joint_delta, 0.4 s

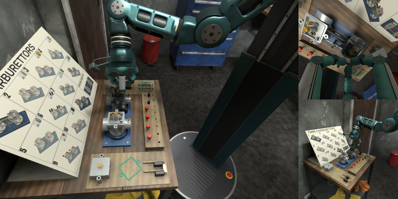R joints 54 31 68 40 -107 82, 399 -325 118, 1 -1 -100, -60 -80 0, 12, tips 0 -14 137, 12 7 136, -12 7 136. Torso joints 836. Base. Camera 657 40 520, -52 -46 -72, -72 69 8

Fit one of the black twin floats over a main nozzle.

R493472549464445323500t500500500i500500500m500500500 B500500500
